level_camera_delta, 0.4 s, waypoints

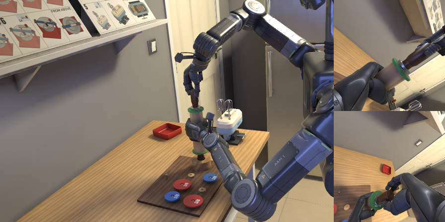R 55 404 1252, 1 100 0, -42 0 91, 29, tips 15 24 125, 24 69 125, 5 68 125, -10 43 56, -22 42 51. L 68 535 1286, 31 0 95, 95 0 -31, 5, tips 15 -31 122, 21 -57 123, 4 -45 119, -12 -52 119, -28 -81 110. Base. Camera 751, -4 35 94, 99 12 0

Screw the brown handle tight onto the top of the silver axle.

R502500500499385501499t500501500i500499500m500500500r500499500l501499500 L499502500500500500495t500477492i499510497m500502499r500503499l500500500 B500500500
